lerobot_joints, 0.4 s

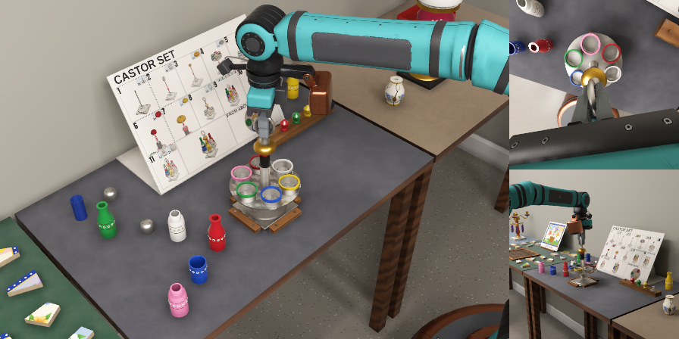R joints -38 3 95 0 82 166, 553 386 228, 0 0 -100, 79 -61 0, 8. Camera -358 830 1009, 68 -31 -66, -43 -90 -2
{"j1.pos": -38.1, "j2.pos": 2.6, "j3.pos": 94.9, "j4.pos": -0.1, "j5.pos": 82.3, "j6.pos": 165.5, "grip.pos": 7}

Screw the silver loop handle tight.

{"j1.pos": -38.2, "j2.pos": 2.7, "j3.pos": 94.8, "j4.pos": -0.1, "j5.pos": 82.4, "j6.pos": 165.9, "grip.pos": 44}
